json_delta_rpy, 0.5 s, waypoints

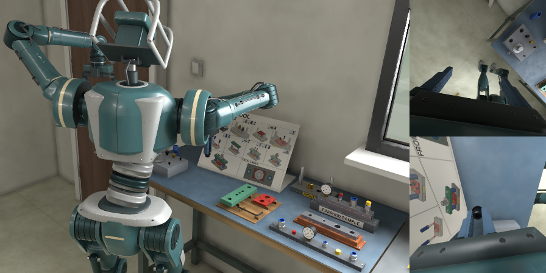R 454 -188 920, -1 0 -100, -94 33 1, 19. L 365 268 1161, 0 0 -100, 0 -100 0, 110. Base. Camera -1137 -439 1597, 92 16 -36, 18 -98 5

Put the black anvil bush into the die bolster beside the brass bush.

{"right": {"position": {"x": -65.8, "y": -183.4, "z": 0.3}, "rotation": {"roll": 0.0, "pitch": 0.0, "yaw": -7.6}, "grip": 0.00}, "left": {"position": {"x": 0.3, "y": 0.7, "z": -0.3}}, "base": {"forward": 0.0, "left": 0.1, "turn_left": 0.0}}
